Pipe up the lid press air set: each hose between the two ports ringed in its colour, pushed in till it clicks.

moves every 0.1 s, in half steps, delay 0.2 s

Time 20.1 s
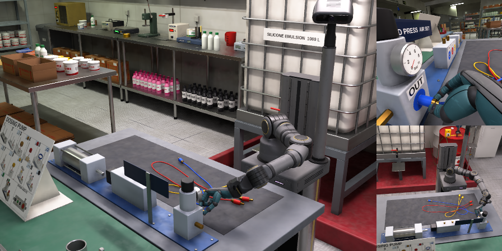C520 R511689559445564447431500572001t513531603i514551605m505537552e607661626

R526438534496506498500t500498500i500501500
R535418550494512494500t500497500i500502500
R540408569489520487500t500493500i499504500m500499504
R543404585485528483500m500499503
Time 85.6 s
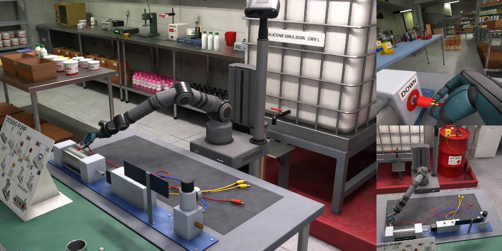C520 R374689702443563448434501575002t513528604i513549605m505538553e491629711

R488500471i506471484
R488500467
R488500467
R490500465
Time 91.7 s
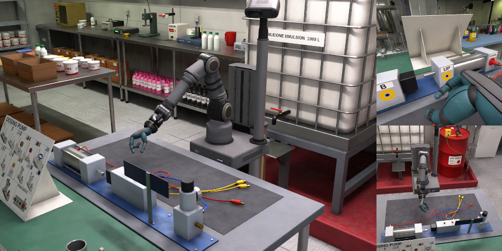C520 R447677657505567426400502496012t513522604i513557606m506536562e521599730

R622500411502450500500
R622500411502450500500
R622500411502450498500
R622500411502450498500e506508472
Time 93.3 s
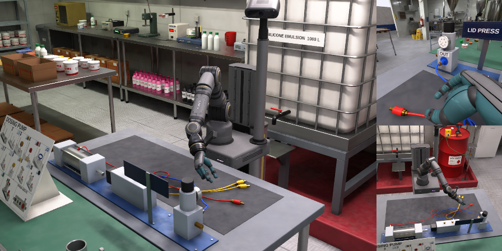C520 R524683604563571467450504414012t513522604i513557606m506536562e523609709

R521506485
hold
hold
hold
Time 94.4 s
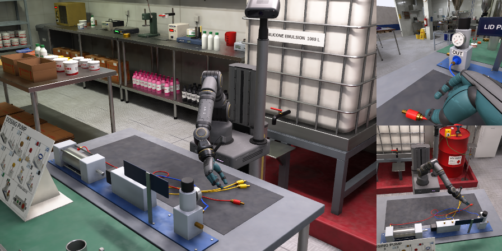C520 R531685599563571468451504413012t513522604i513557606m506536562e524613704

hold
R508510496500498500500
R519522489500496500500
R531536484500492500500
R537546480500492500500t500501500i500499500
R537550480500492500500t500505499i500495499m500500499
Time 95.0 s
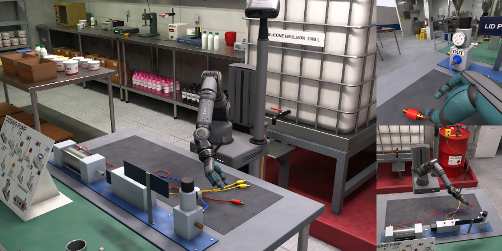C520 R532687599563571468452504412012t513522604i513557606m506536562e524613703

R535548482498492500500t500502500i500497500m500501500
R525542486t500502499i500497499
R517536491t500506499i500494499m500500499
R508530496t500500501i500499500m500500501
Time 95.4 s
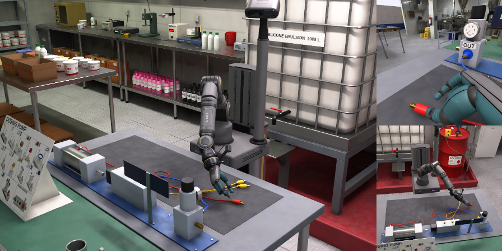C520 R538694596565571471456504410008t513525604i513554605m506536561e524618698

R502522500500500500500t500503499i500496499m500500499
R500514500t500497501i500503501m500500501
R498508500
Rt500497501i500504501
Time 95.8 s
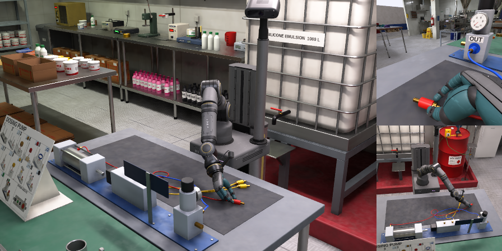C520 R540699594565571472457503410005t513527604i513551605m506537562e523622696

R498502502
R498500502i499501500
Rt500504500i500497500
Rt500506500i500495500
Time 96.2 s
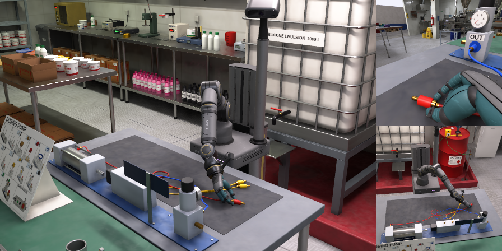C520 R540700594565571472457503410008t513524605i513554605m506537562e523622695

Rt500506500i500494500
hold
Rt500504498i500495498
Rt500508497i501491497m500500497
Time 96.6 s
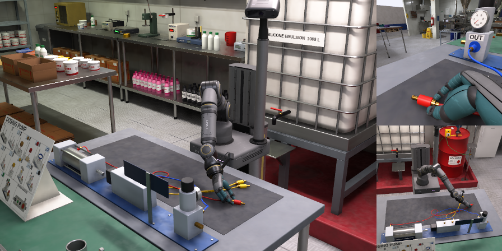C520 R540700594565571472457503410004t513528605i513552606m506537562e523622695

Rt501509497
hold
Ri501491497m500500497
hold
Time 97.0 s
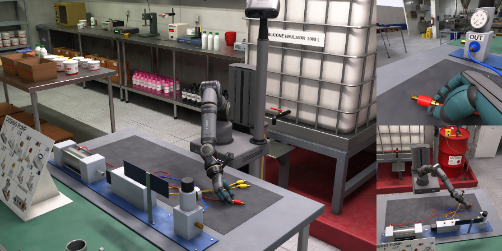C520 R540700594565571472457503410003t513528604i513551606m506537560e523622695

Rm500500497
hold
Rm500500497
R498496502t501511497i502490497
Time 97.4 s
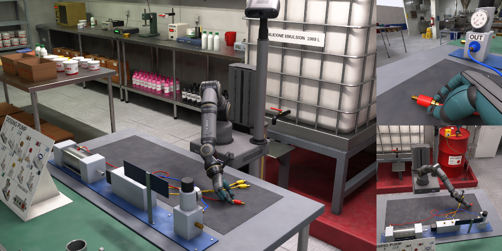C520 R540701594565571472457503410002t513528604i513550605m506537557e523622695

R490482507t501515495i502486495m500500498
R477462513500504500500i503485495m500501498
R465442518500516498500t501511496i502489496
R456432523500528496500t501507498i501493498
R450438527500540492500
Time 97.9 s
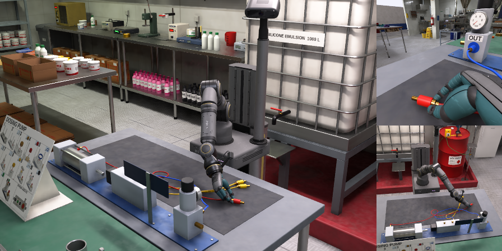C520 R539699595565571472457503410002t512529604i513550605m506537554e523621696

R448450531502544492500m500500501
R446466533502548492500
R446476533502548492500
R446482535500550492500
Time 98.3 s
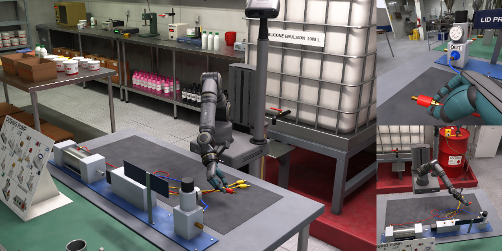C520 R532689598561569461442505419003t513529604i513551606m506538553e524613703

R442484534500550492500
R440486534500552492500t501508498i501492497
R440488532500552492500t501507498
R440492532500552492500t501509497i501491497
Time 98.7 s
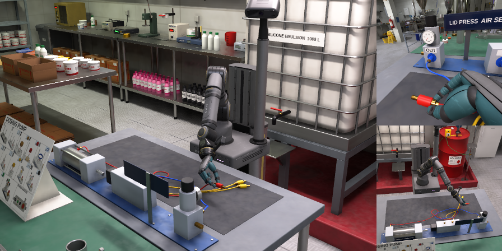C520 R523686603552567447423509436003t513528604i513551606m506538554e531608708

R440492532500552494500t501511497i501490497m500500499
R440494532500550494500t501512496i502489496
R440494532500550494500t501510497i502490497
R440494530500550494500t501508497i502491497
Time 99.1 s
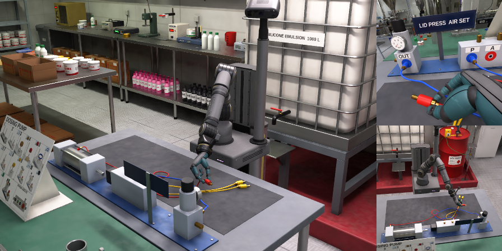C520 R514685607538565435409513460003t513529604i513550605m506538554e541607710

R440494530500552496500t501507498i501493498
R440494530500552496500
R442494531500550496500
R442494531502550494500m500500501
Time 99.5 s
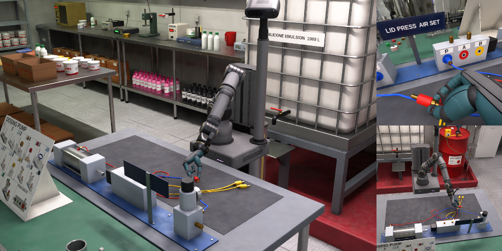C520 R504684612522565427402516485003t513528604i514550605m506538553e551609710

R442494531502550494500
R440494530502550494500
R442494529502550494500t500507498
R440496528502550494500
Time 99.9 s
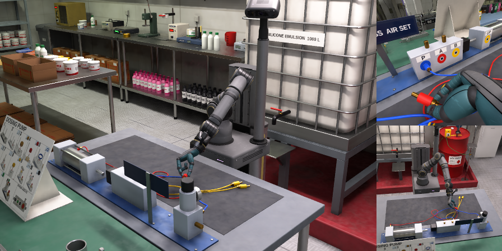C520 R495684617503565424402519512003t513528604i513550605m506538554e559613708

R440498526504550494500
R438498524504548492500
R437500522504548492500e484528465
R435502518502548492500e474530460
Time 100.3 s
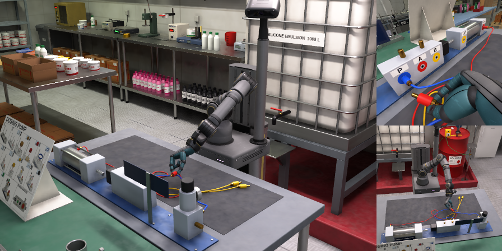C520 R485683621486566427410521537003t513528604i513550605m506538554e562618704

R433506510502548492500
R430516494500544492500t499508498i501492498
R427528479500536494500t500510497i502490497
R434532470500524496500t500511497i502489496m500500499
